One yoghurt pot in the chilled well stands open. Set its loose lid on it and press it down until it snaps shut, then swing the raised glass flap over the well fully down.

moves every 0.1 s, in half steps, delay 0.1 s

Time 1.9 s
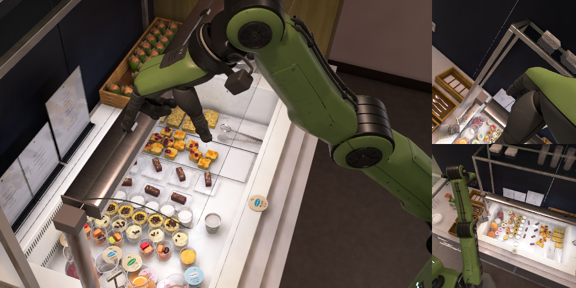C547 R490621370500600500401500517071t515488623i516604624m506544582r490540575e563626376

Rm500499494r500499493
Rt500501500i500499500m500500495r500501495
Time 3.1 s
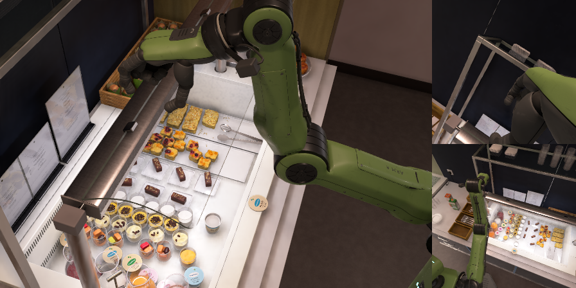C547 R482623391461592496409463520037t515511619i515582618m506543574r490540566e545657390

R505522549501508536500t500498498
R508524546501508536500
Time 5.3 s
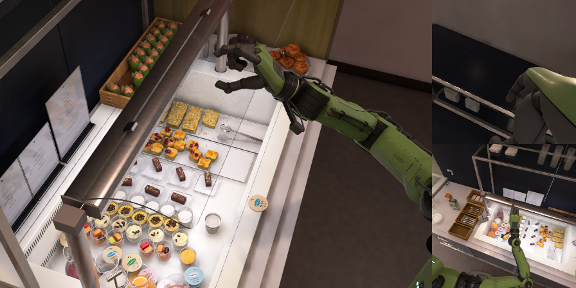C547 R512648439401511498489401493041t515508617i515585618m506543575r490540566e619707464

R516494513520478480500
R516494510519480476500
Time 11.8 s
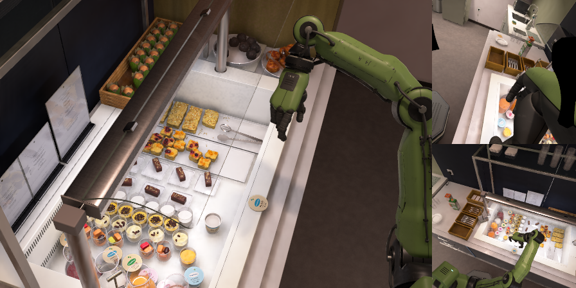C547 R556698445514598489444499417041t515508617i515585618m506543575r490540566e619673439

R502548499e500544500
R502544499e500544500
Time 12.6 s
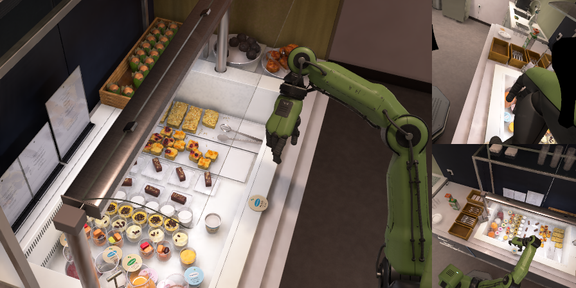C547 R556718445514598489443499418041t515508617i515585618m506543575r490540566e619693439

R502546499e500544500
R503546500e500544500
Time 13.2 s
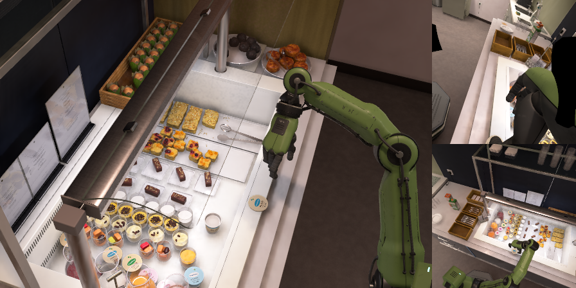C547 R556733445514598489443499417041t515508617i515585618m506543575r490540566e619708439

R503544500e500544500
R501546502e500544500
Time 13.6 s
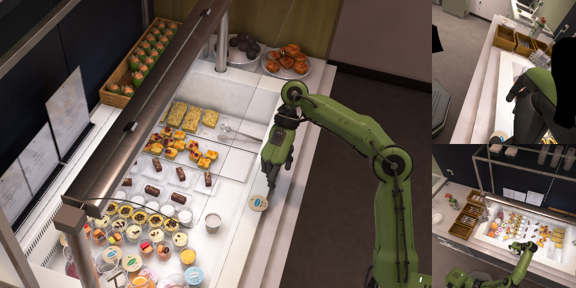C547 R556742445514598489443499418041t515508617i515585618m506543575r490540566e619718439

R502546499e500544500
R503548500e500544500
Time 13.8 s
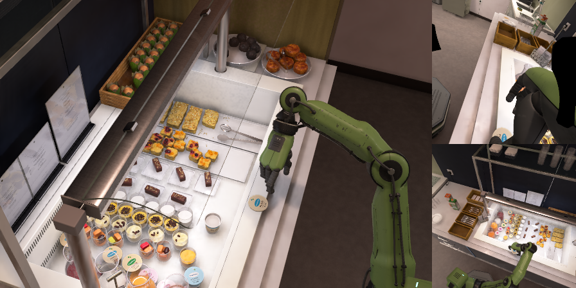C547 R556748445514598489444499417041t515508617i515585618m506543575r490540566e619723439

R500546500e500544500
R500542500e499544498
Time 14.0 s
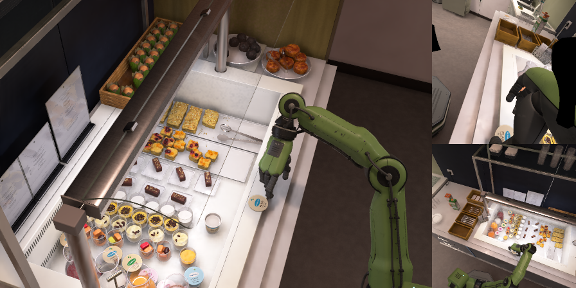C547 R556753445514598489444499417041t515508617i515585618m506543575r490540566e619728439

R502536499e499542496
R502530499e500534497
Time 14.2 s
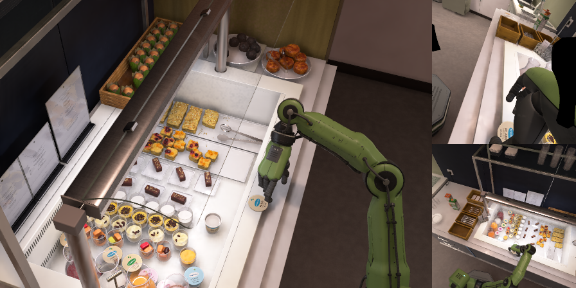C547 R556757445514598490443500418041t515508617i515585618m506543575r490540566e619733438

R500522500e499524498
R500516500e500516500
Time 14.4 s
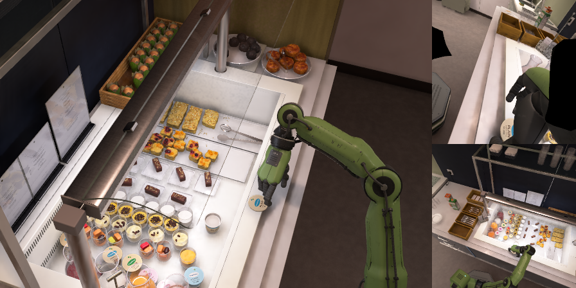C547 R556760445514599490443500418041t515508617i515585618m506543575r490540566e619736438

R500510500e500510500
hold
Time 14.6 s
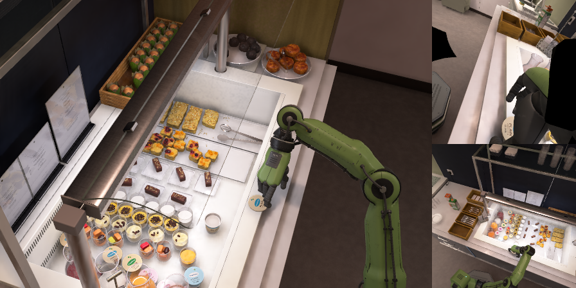C547 R556761445514599490443500418041t515508617i515585618m506543575r490540566e619737438

hold
R484506503500508500500
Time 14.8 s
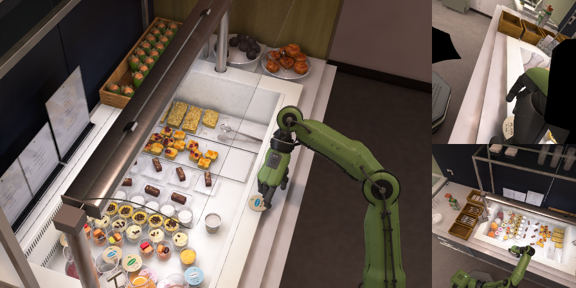C547 R556761445514599490443500418041t515508617i515585618m506543575r490540566e619737438

R468514509500516500500
R461520512500518500500
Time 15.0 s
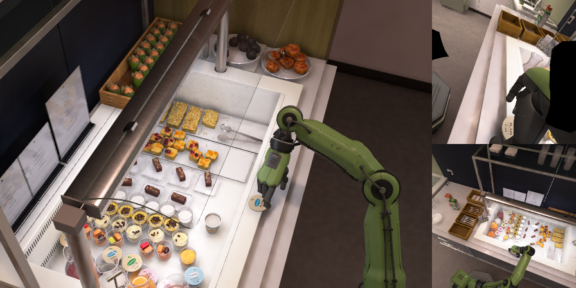C547 R554762446514599490440500420041t515508617i515585618m506543575r490540566e617737438

R461522512500518500500
R468524512500512500500
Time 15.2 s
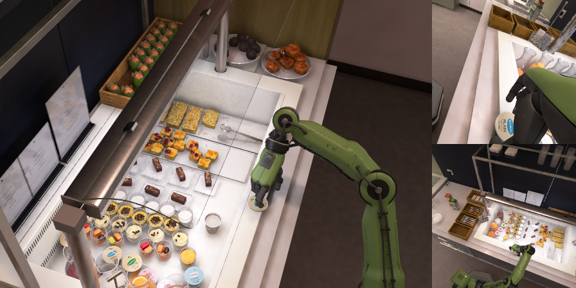C547 R550765447513598489435500424041t515508617i515585618m506543575r490540566e615738439

R475526508
R485524505501498502500
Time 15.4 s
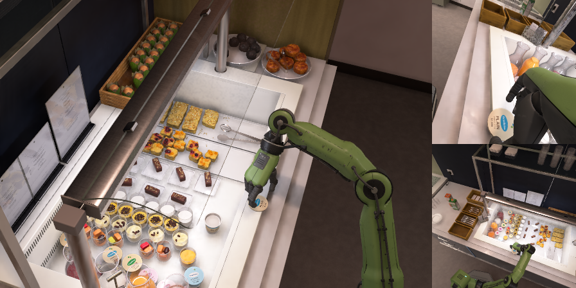C547 R547767449513598488432500427041t515508617i515585618m506543575r490540566e614739440

R496520501501492502500
R500516500500492500500
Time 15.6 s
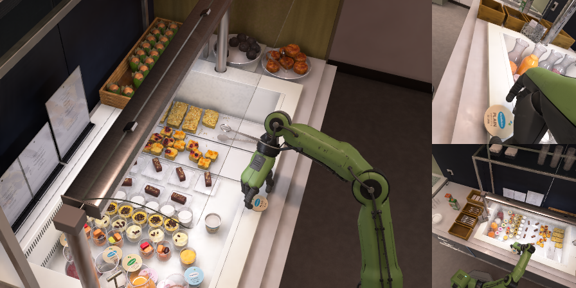C547 R546770449513599489433500426041t515508617i515585618m506543575r490540566e613739440

R499514498500492500500
R499508498
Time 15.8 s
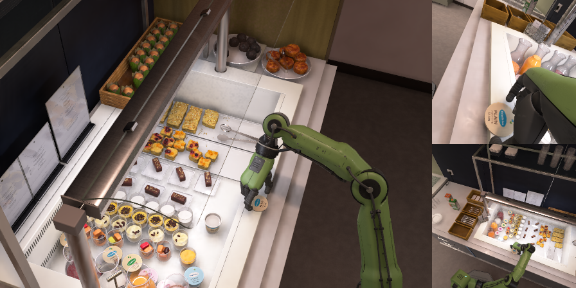C547 R546771449513599489435500424041t515508617i515585618m506543575r490540566e613740440

hold
hold
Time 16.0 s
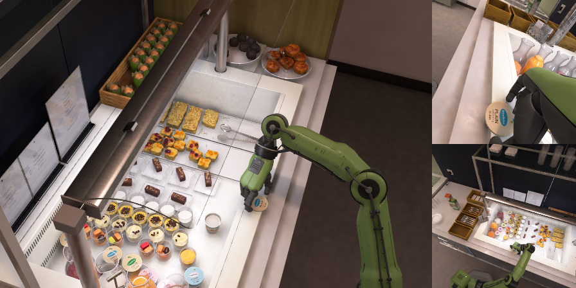C547 R546772449513599489437500423041t515508617i515585618m506543575r490540566e612740440

R500506500500498500500
R500510500500496500500
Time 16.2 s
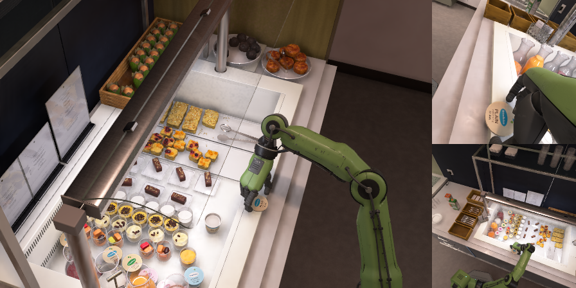C547 R546772449513599490437500422041t516508617i515585618m506543575r490540566e612740440

hold
Rt499500501
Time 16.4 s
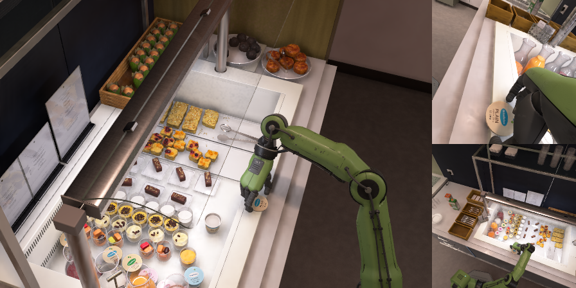C547 R546772449513599490438501422041t516508617i515585618m506543575r490540566e612740440

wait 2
R499510498497498500500t499505493i500495493
R500512497
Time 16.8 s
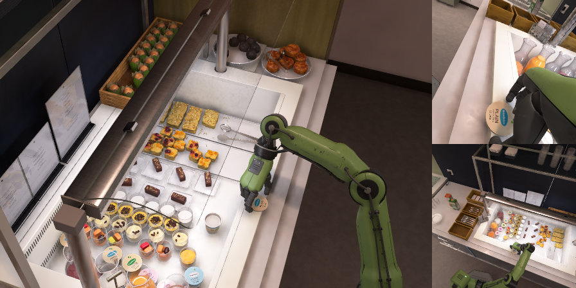C547 R546772449514599491438501421041t516508617i515585618m506543575r490540566e612740440

R500512497498498501500t500505493i501496493
R503506497498496501500t501504495i501496495
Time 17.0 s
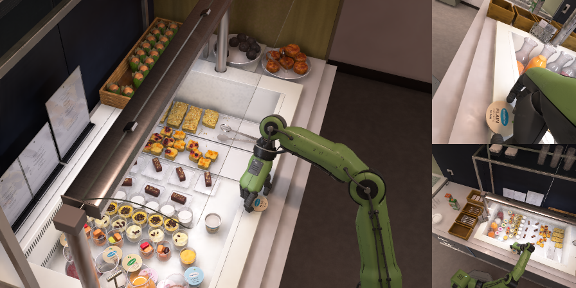C547 R546774449514598490439501421034t515513611i515580611m506543575r490540566e612740440

R502504499t501504497i501496497
R500504500i500501500
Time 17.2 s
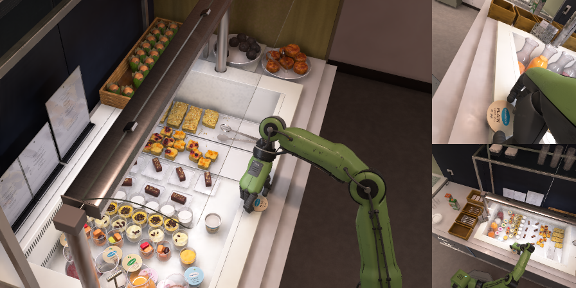C547 R546774448514599490440500420031t516515608i516578609m506543575r490540566e612740441

Rt499503500i500498500m500500499r500500499
Rt499504500i500495500m500500497r500500497
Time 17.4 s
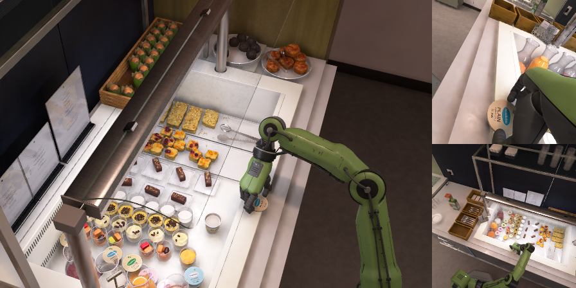C547 R546774448514599490440500420031t516516607i516580609m506543575r490540566e612740441

hold
Ri501495499m500500497r500500497
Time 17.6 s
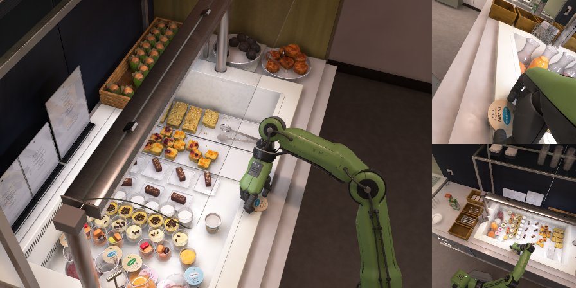C547 R546774448514599490440500420031t516516608i516579609m506544573r490540564e612740441

Rm500500497r500500497
Rm500500497
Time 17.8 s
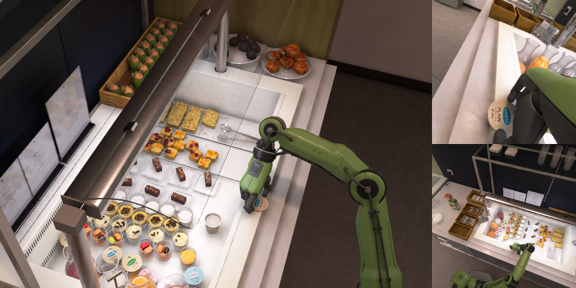C547 R546774448514599490440500420031t516515608i516579609m506544571r490540563e612740441

Rm500500497r500500497
hold
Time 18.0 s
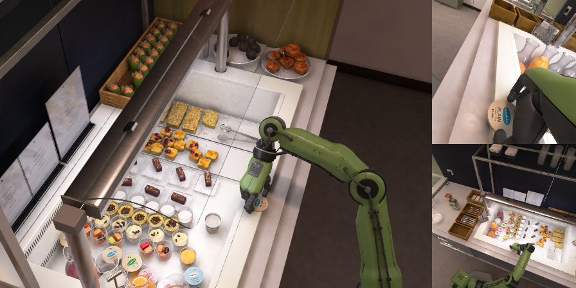C547 R546774448514599490440500420031t516515608i516579609m506544568r490540560e612740441

R500500500m500500497r500501498
R500496500500502500500
R500490500500506500500
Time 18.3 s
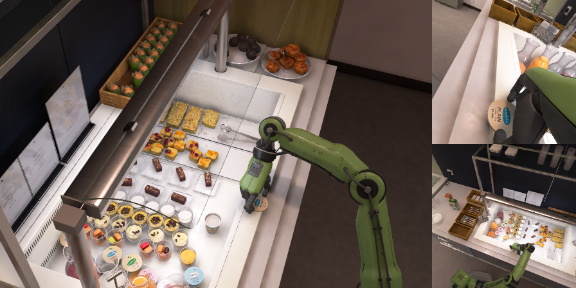C547 R546774448514599490440500420031t516515608i516579609m506544567r490541559e612740441

R500484500500508500500m500501498r500501499
R500482500500510500500
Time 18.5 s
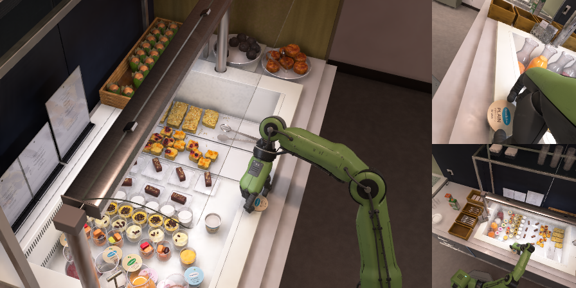C547 R546773448514598489438500422031t516515608i516579609m506544566r490541559e613740440

R496484501500514500500
R488486505500518500500
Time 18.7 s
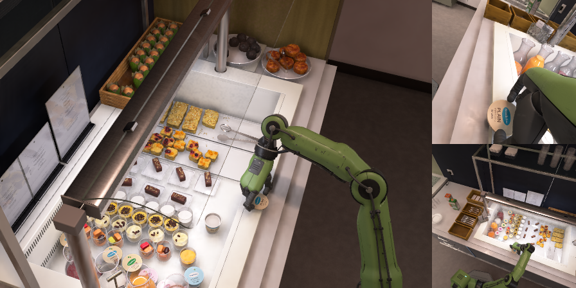C547 R546771448513598489435500424031t516515608i516579609m506545564r490542558e613739440

R480486507500524500500
R474484509500530500500
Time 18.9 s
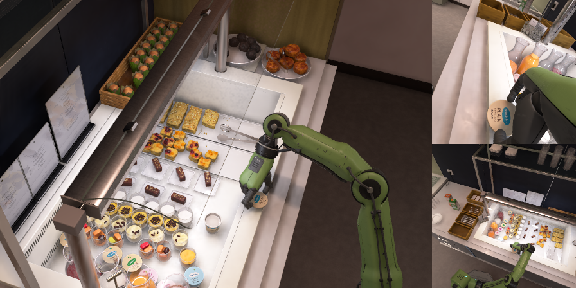C547 R544770449512598488429500429031t516515608i516579609m506545564r490542558e613739440

R468486512499534498500
R465490514496536498500
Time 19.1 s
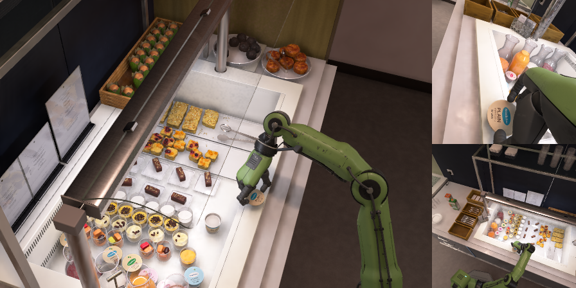C547 R541768450511598486421500438031t516515608i516579609m506545564r490542558e612739439

R460496515496536498500
R458500515496536498500
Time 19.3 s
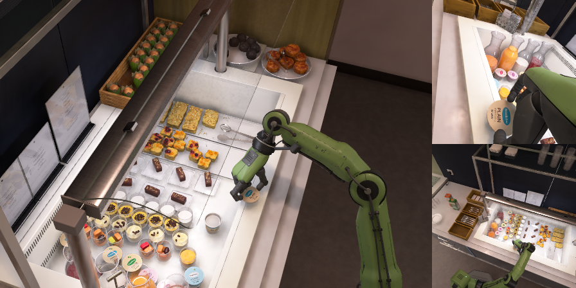C547 R537767452510598483414500450031t515515608i516579609m506545564r490542558e610739439

R450508519497534500500
R443514522499534498500
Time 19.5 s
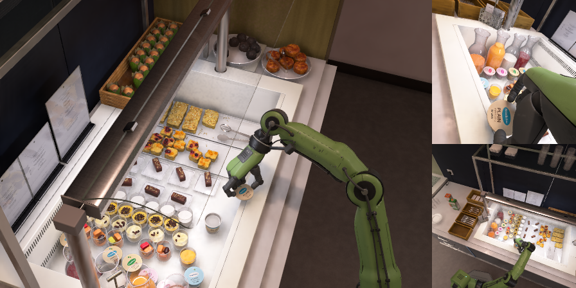C547 R532767453508598480408500461031t515515608i516579609m506545564r490542558e608739438

R439528524500532500500
R437544522500528500500
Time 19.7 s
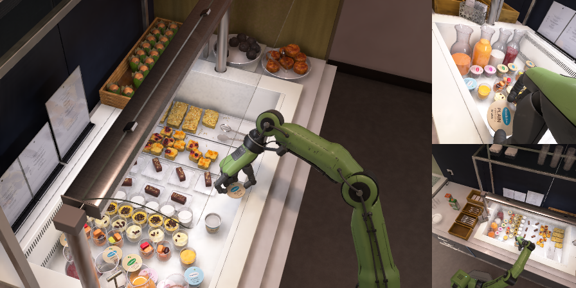C547 R526769456506598479404501473031t515515608i516579609m506545564r490542558e604740438

R449562520500518500500
R462572514501508502500
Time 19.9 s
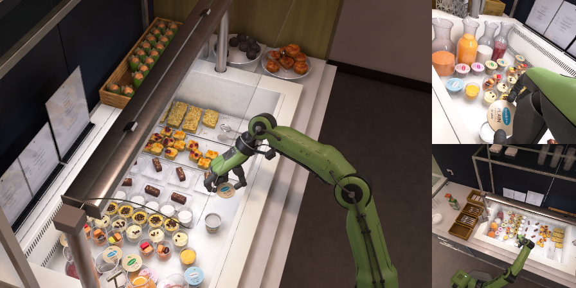C547 R520775458504598478402501483031t515515608i516579609m506545564r490542558e600742439

R480562507
R491544502501498502500
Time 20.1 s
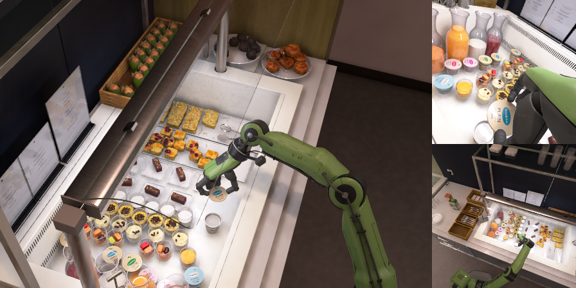C547 R516783459504598478401500484031t515515608i516579609m506545564r490542558e600744440

R497522500
hold
